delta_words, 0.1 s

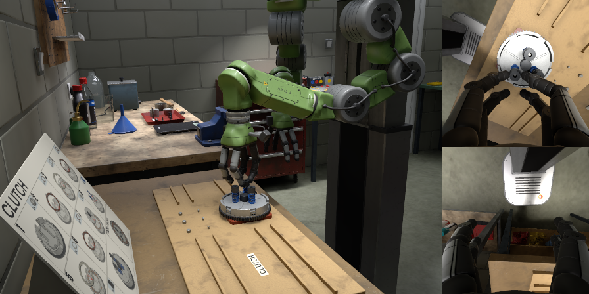R 197 374 1285, 0 100 0, 38 0 -93, 126, tips 18 -74 147, 18 74 147, -18 74 147, -18 -74 147. L 38 335 929, 1 100 0, -67 1 -74, 18, tips 18 17 146, 18 -18 147, -18 -17 146, -18 16 147. Base. Camera 430, -1 26 97, 100 4 0

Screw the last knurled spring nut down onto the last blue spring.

R right 0 L left 4 near 8 ccw 26 close 5t500496500i500500499m500504500r500497500 B500500500
